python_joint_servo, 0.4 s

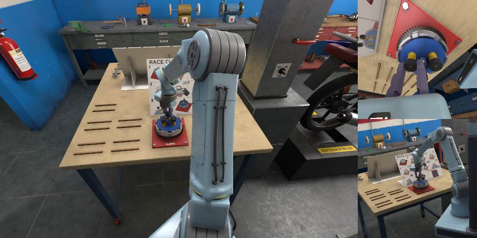R joints 47 27 27 105 -31 60 -127, 487 -221 107, 1 0 -100, -99 -13 -1, 24. Torso joints 456. Head -40 42. Camera 4 131 611, 57 -48 -67, -64 -76 0
arm.servo_j([0.827, 0.477, 0.471, 1.832, -0.549, 1.040, -2.210])
arm.gripper.move(0.024)
torso.move(0.456)
head.move(-0.700, 0.732)

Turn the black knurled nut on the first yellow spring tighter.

arm.servo_j([0.955, 0.526, 0.644, 1.811, -0.677, 1.077, -2.818])
arm.gripper.move(0.015)
head.move(-0.697, 0.733)
